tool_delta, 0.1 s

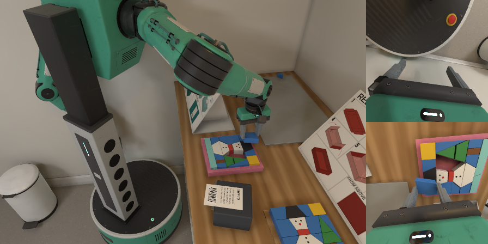R 229 649 703, 0 100 0, -98 0 -20, 51. L -520 1126 1123, 0 100 -1, -99 0 -11, 110. Base. Camera 1593, -3 63 77, 100 5 0

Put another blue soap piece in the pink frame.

R529539500500500508494 L500500500 B500500500
